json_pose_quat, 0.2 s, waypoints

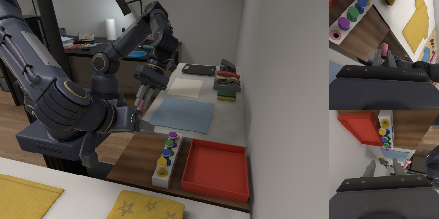R 443 -313 206, 33 69 -64, -93 14 -33, 50. L 375 -136 174, -25 -56 -79, -68 -48 55, 15. Base. Camera 623 -733 529, -23 83 -51, 97 26 -1
{"right": {"position": [0.443, -0.313, 0.206], "rotation": [0.399, -0.639, 0.642, 0.142], "gripper": 0.050}, "left": {"position": [0.375, -0.136, 0.174], "rotation": [0.325, 0.860, -0.394, 0.004], "gripper": 0.015}, "base": [0.000, 0.000, 0.000]}

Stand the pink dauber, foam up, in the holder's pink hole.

{"right": {"position": [0.443, -0.311, 0.206], "rotation": [0.402, -0.637, 0.641, 0.147]}, "left": {"position": [0.392, -0.132, 0.185], "rotation": [0.408, 0.830, -0.380, 0.004], "gripper": 0.000}}
